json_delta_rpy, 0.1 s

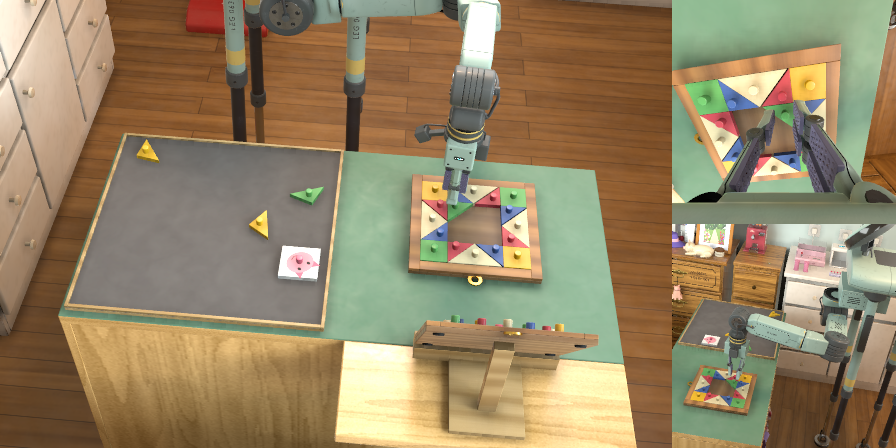R 596 357 808, 0 0 -100, -99 14 0, 23. Base. Camera 1782 208 2022, -66 -4 -75, -9 100 3

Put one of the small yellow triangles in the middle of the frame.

{"arm": {"position": {"x": 4.4, "y": -22.7, "z": 2.6}, "rotation": {"roll": -0.1, "pitch": -0.3, "yaw": -4.1}, "grip": 0.20}}
